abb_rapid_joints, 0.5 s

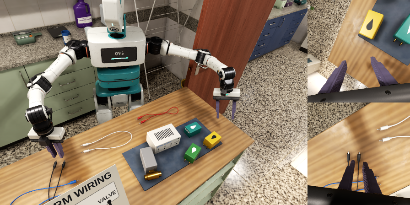R joints 77 36 -53 58 -113 105 -149, 597 -346 95, 3 5 -100, 27 96 5, 22. L joints 78 65 -61 76 -110 92 -27, 552 533 130, 27 15 -95, -51 -82 -27, 67. Torso joints 373. Base. Camera 1176 -109 919, -69 23 -68, 25 97 8
T_ROB_R: MoveAbsJ [76.6,36.3,-53.0,58.3,-113.2,105.3,-149.4], vmax, fine, tool0;
T_ROB_R: g_MoveTo 22.1;
T_ROB_L: MoveAbsJ [77.8,65.3,-60.8,76.2,-110.4,91.9,-26.5], vmax, fine, tool0;
T_ROB_L: g_MoveTo 67.5;
Set_torso [373.4];
Set_base [0.0,0.0,0.0];

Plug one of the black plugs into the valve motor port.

T_ROB_R: MoveAbsJ [76.6,32.9,-56.5,53.5,-115.4,103.3,-154.8], vmax, fine, tool0;
T_ROB_L: MoveAbsJ [77.8,65.3,-60.8,76.2,-110.3,91.9,-26.6], vmax, fine, tool0;
Set_base [0.0,-0.1,0.0];
